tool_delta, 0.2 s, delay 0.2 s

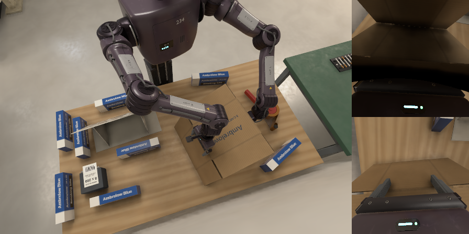R 95 889 219, -16 98 -8, -44 0 90, 110. L 274 974 305, -64 70 -31, -44 0 90, 110. Base. Camera 1069, -2 92 38, 100 3 0

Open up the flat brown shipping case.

R531500496500500500500 L475500512500483500500 B500500500
